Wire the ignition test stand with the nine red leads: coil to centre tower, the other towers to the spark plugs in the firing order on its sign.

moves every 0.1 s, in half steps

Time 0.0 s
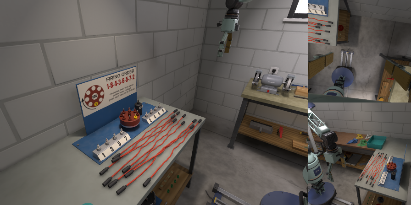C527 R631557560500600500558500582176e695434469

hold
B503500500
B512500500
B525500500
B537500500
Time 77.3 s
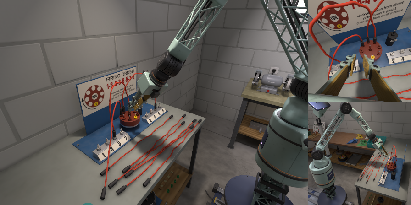C527 R475609448447581527576530557027e589446428

R528512444460506500500
R516520443460504497500
R503528434455506496500
R488532429451508493500
R481532436458506494500
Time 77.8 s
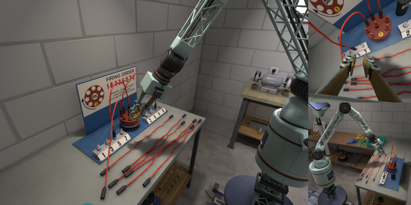C527 R477614431449586499580548537027e590446432

R481524451466504491500
R480520458469502492500
R475522454466504488500
R469528439461506484500
R463534427458506479500
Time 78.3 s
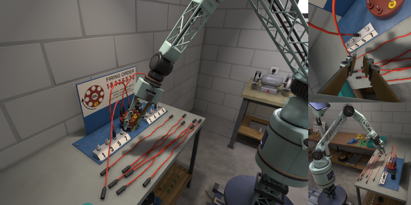C527 R471621416458587475587547517027e581455435

R461538420457504473500
R458540415459504469500
R456544412464502466500
R456544409469502463500
R456544412476500463500
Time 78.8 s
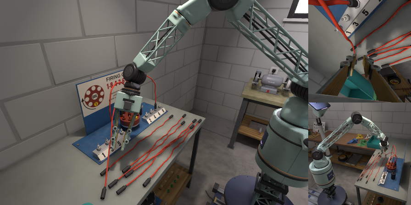C527 R460631393483585450598520501027e561479434

R460544414484498467500
R465540423492498477500
R470536431494498487500
R476530440495496496500
R483524454
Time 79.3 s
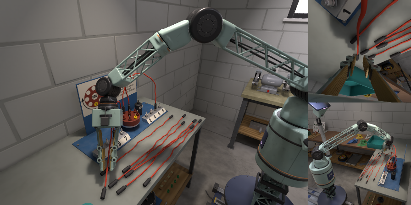C527 R452641374504583445600498504027e547505425

R491512475498500504500
hold
hold
R498502501
hold
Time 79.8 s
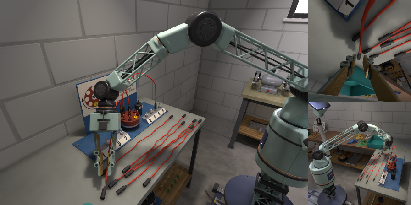C527 R451642370503583444600500505027e546506423

hold
R500506486
R500516467497500499500
R502526454496500500500
R502532454496500500500
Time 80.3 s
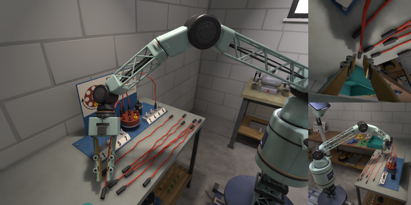C527 R451646364503582443600500505027e545509420

R500532460496500500500
R498532471
R501528483
R501524490498502501500
R501518494
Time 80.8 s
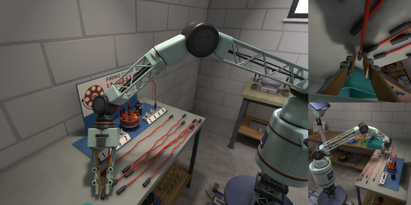C527 R451654357503581441600500505027e543516416

R501510497498500501473
hold
hold
hold
hold
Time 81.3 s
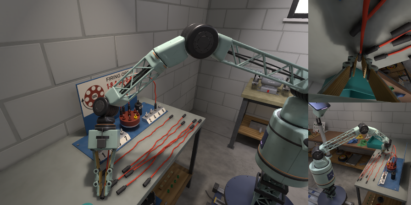C527 R451655357502580440600500504016e543516416

hold
hold
hold
R500474500
R500446500499498503500
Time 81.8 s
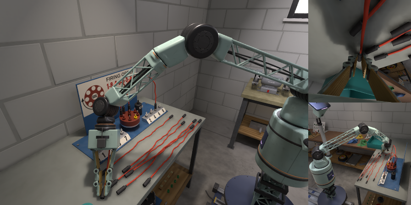C527 R451653357502580440600500504015e543515417

R501420502498494511500
R501412502497490518500
R500398504495482529500
R497388507497478540500
R494388513502480544500
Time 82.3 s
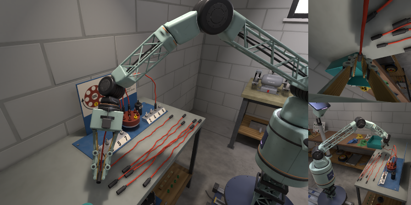C527 R450628358491577437596524516015e553492419

R493392519506482546500
R488398526510484546500
R484400531515486545500
R481406538522488545500
R479412542526490545500
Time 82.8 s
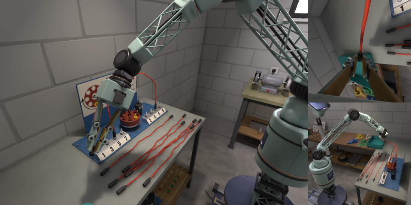C527 R448602364468575441576557531015e570466421

R477418546528492544500
R473424548531494542500
R472428553535496540500
R471434559539498535500
R475448568542498533500
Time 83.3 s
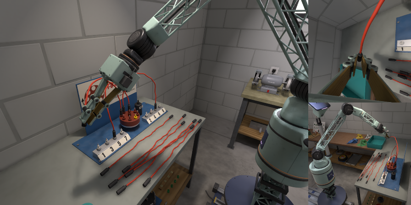C527 R440579379441571461544569557015e585451421

R480462572544500529500
R493490571543502520500
R503514564541506512500
R510534560540508508500
R525564562542516502500
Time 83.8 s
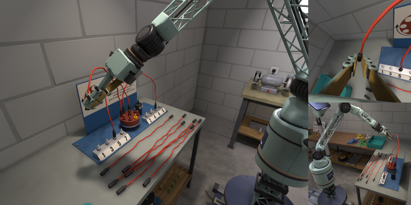C527 R438577398429570487534549580015e591446419

R534588561544522498500
R539610558546526494500
R536618553545526493500
R520610542543524496500
R508610535540522496500
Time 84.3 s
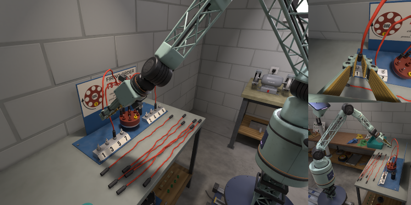C527 R446603413432569527550517585015e581457407

R495602522531516497500
R484592512521510499500
R482580509512506500500
R484570505504504500500
R491556501
